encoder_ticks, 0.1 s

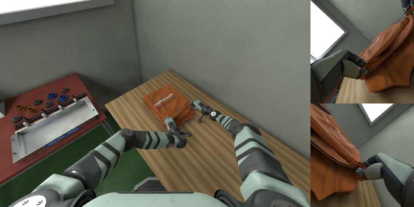R joints 67 30 25 35 -49 1 -53, 655 -278 60, 47 26 -84, 73 42 54, 0, tips 21 39 103, 18 52 107, 5 39 102, -11 39 102. L joints 56 -13 66 61 -4 93 -58, 519 -93 66, 54 12 -84, -78 -32 -54, 3, tips 12 -32 104, 18 -48 106, 4 -49 106, -11 -43 103. Torso joints 839. Base. Head 0 52. Camera 130 -3 765, 61 0 -79, 0 -100 0
2812,2384,2337,2442,1490,2057,1442,0,21,39,103,18,52,107,5,39,102,-11,39,102,2688,1903,2796,2737,2000,3103,1387,3,12,-32,104,18,-48,106,4,-49,106,-11,-43,103,839,0,0,2048,2047,2639

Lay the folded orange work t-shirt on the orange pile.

2775,2375,2358,2388,1481,2043,1454,0,19,70,81,16,20,91,4,34,99,-11,39,102,2677,1889,2781,2709,1997,3094,1397,0,19,-69,80,16,-22,93,4,-35,99,-10,-41,102,839,0,0,2048,2049,2639
